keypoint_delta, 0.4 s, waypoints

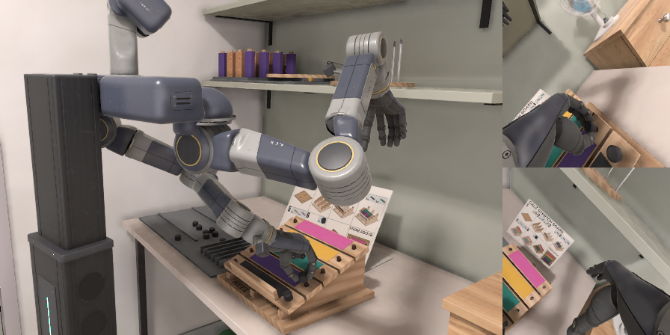R 297 151 980, 0 100 0, 66 0 75, 96, tips 15 -12 123, 21 106 124, 4 106 125, -13 107 122, -28 104 102. L 136 480 965, 28 94 20, -93 32 -19, 16, tips 14 -30 124, 24 -62 125, 6 -61 126, -10 -43 56, -22 -42 51. Base. Camera 604, 0 21 98, 100 -2 0

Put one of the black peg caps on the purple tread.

R500500501 L501504503516495502487504495t502488497i499506498m500504498r500500500l501501501 B500500500
